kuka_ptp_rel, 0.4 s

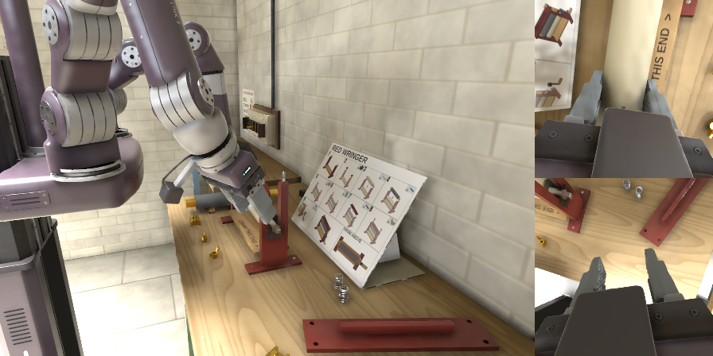R joints 57 26 -2 133 -118 -39 41, 334 -390 277, 49 26 -83, 45 -89 -2, 52. L joints -17 45 18 110 -45 -27 -32, 451 -3 123, 31 -42 -85, -94 0 -34, 52. Torso joints 801. Base. Camera 185 -898 499, 31 90 -30, 95 -32 -1

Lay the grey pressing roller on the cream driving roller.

R: PTP_REL {A1 0.16, A2 -0.02, A3 -0.01, A4 0.01, A5 -0.08, A6 -0.09, A7 -0.06}
L: PTP_REL {A1 -0.15, A2 -0.13, A3 -0.06, A4 0.05, A5 0.05, A6 0.11, A7 0.11}
L: GRIP(71.6)
